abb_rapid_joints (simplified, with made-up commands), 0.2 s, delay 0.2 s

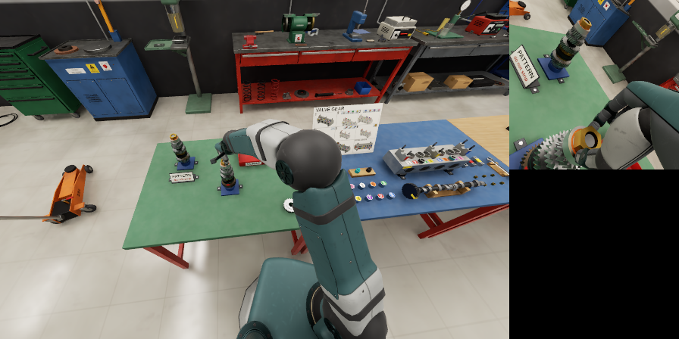R joints -49 35 93 14 0, 471 493 233, 0 0 -100, 66 75 0, 15, tips 13 25 124, 15 66 125, 7 45 62. Torso joints 696. Base. Camera 11 197 841, 59 19 -79, 30 -95 0
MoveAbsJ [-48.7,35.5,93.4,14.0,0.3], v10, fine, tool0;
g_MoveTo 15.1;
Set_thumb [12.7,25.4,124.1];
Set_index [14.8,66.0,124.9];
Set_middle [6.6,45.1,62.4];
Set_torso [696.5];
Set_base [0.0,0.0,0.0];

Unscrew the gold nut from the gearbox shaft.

MoveAbsJ [-48.9,35.4,93.1,14.3,-4.5], v10, fine, tool0;
g_MoveTo 18.4;
Set_thumb [13.7,22.1,124.1];
Set_index [14.8,69.5,124.9];
Set_middle [6.6,45.0,62.4];
Set_base [-0.1,0.0,0.0];
